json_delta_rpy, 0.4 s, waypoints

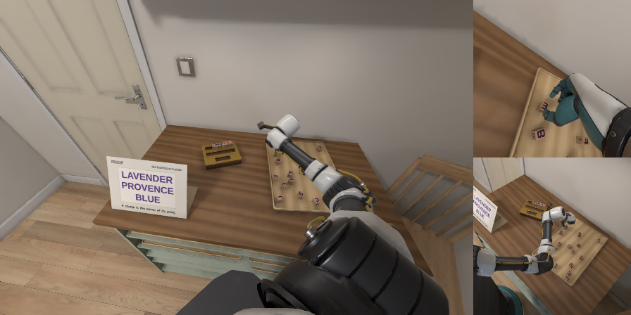R 438 -644 911, 0 -1 -100, 58 -81 1, 18, tips 15 24 124, 16 70 125, 7 44 74, -10 40 66, -22 39 59. Base. Head -40 42. Camera 68 -60 1470, 55 -47 -69, -64 -77 1

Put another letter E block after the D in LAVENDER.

{"arm": {"position": {"x": -2.6, "y": -0.2, "z": -20.7}, "rotation": {"roll": 0.1, "pitch": 0.0, "yaw": -0.5}, "thumb": {"thumb_x": 0.1, "thumb_y": -0.2, "thumb_z": 0.0}, "index": {"index_x": -0.1, "index_y": 0.1, "index_z": 0.0}, "middle": {"middle_x": 0.0, "middle_y": 0.0, "middle_z": -0.2}, "ring": {"ring_x": 0.0, "ring_y": 0.0, "ring_z": -0.6}, "little": {"little_x": 0.0, "little_y": 0.1, "little_z": 0.1}}, "base": {"forward": 0.2, "left": 0.1, "turn_left": 0.0}, "head": {"pan": 0.2, "tilt": -0.1}}
